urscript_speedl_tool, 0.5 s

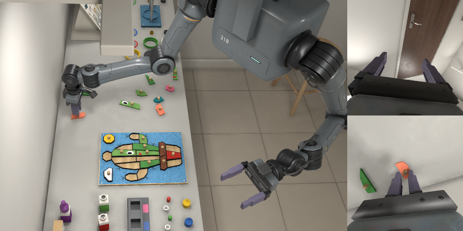R -304 1429 1239, 0 100 0, -13 0 -99, 21. L 265 1072 655, -87 3 -49, 49 0 -87, 94. Base. Camera 1470, 6 75 65, 100 -8 0

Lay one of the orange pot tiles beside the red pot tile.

speedl(in_tool([0.001, -0.001, 0.023, 0.00, 0.01, 0.01]), a=5) # right
rq_move(199) # right
speedl(in_tool([0.000, 0.000, 0.000, 0.00, 0.00, 0.00]), a=5) # left
rq_move(0) # left
set_base([0.000, 0.000, 0.000])
